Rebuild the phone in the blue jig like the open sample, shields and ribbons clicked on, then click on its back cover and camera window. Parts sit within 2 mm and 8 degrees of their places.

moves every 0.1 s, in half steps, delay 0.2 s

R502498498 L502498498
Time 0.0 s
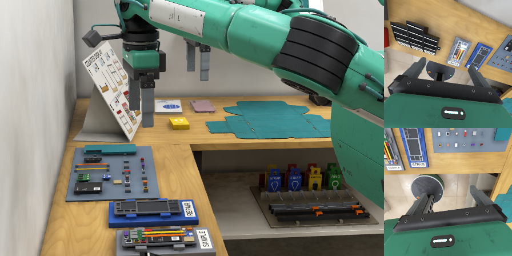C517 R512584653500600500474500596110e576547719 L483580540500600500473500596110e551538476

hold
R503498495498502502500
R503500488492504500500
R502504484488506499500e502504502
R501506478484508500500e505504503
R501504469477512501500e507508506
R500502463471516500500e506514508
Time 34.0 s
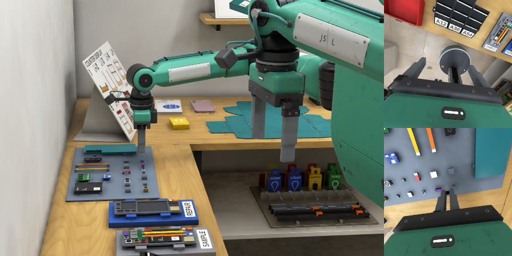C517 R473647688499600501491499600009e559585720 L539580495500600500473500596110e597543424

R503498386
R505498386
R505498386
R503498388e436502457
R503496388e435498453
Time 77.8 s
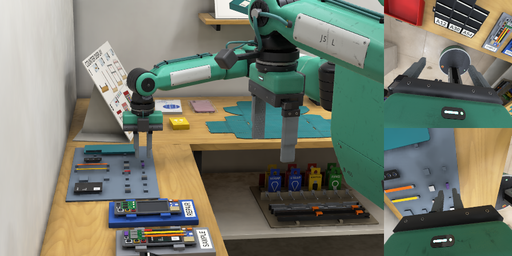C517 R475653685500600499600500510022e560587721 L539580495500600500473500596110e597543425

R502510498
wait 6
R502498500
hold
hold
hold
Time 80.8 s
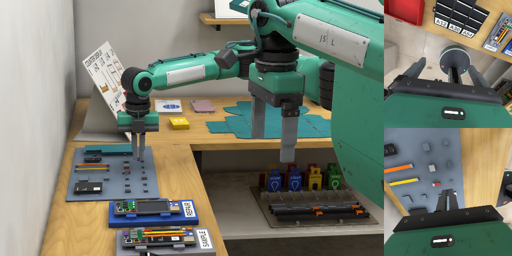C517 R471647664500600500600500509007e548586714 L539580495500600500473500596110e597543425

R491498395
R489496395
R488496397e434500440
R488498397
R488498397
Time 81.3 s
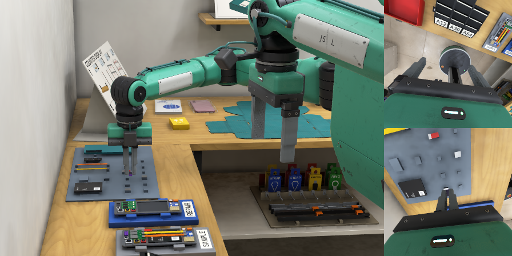C517 R468647636500600500600500509007e531588701 L539580495500600500473500596110e597543425

R489498401
R493504414
R496516436
R496522462
R499520485e489504483
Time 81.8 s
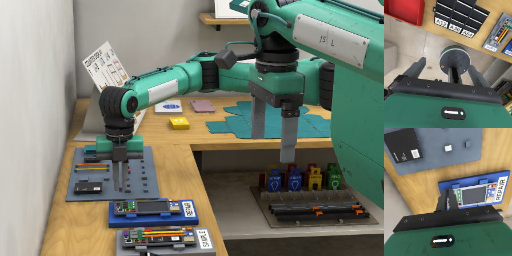C517 R465648610500600500600500509007e518590685 L539580495500600500473500596110e597543425

R502512498
R502504500
R502500500
hold
hold
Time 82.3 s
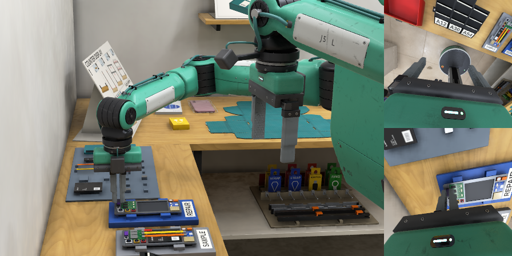C517 R464652607500600499600500509007e517591683 L539580495500600500473500596110e598543424

hold
R502500500
R502504502
R502506502
R502506502
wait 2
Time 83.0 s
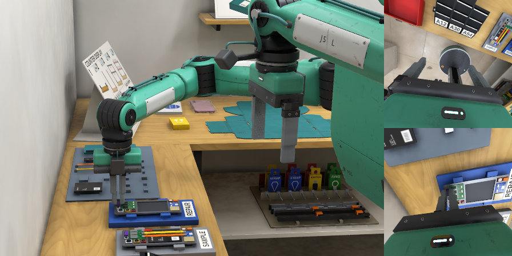C517 R464653607500600499600500509007e517591684 L539580495500600500473500596110e597543424

hold
hold
hold
R504500501
hold
hold
R504500501502500500505
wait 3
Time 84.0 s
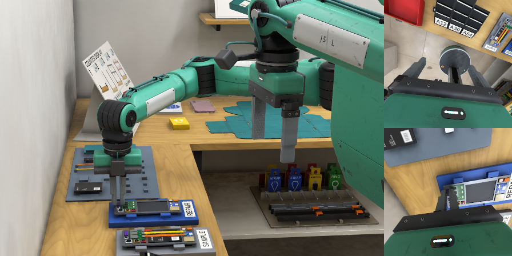C517 R464654607500600500600500509011e517591684 L539580495500600500473500596110e598543424

R502492502
R503478507
R502470527
R500476562
R500486590
R499494604
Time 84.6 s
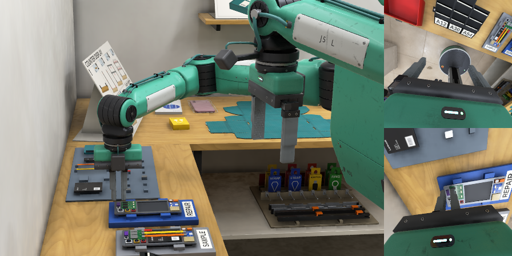C517 R464650611500600500600500509012e520590688 L539580495500600500473500596110e597543424

R499496606498500500517e549492556
R498498608e550492552
R498496608e547494545
R499498606e546496541
R499498606e543494536
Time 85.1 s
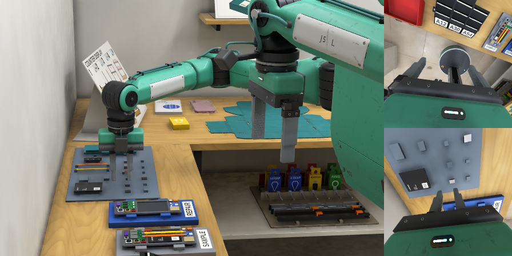C517 R464649640500600499600500509029e534588704 L539580495500600500473500596110e597543424

R499498606
R499498606
R501498607
R500500598
R499506586
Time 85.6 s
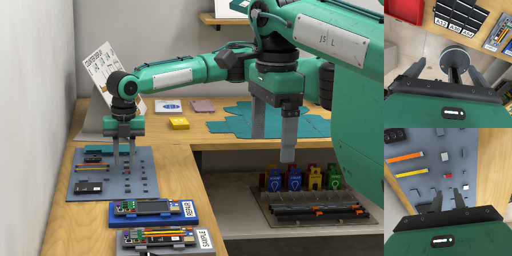C517 R463649670500600499600500510029e547587713 L539580495500600500473500596110e597543425

R500520564
R501536533
R502536511502500500500
R502524500
R502510498
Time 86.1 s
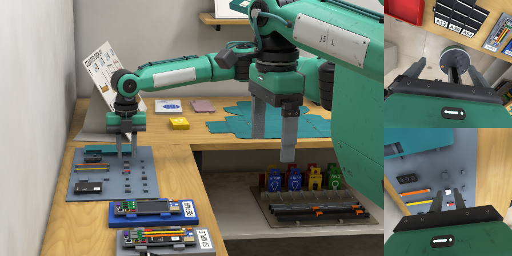C517 R463655687500600499600500509029e551588716 L539580495500600500473500596110e597543425

hold
R502498498
hold
hold
hold
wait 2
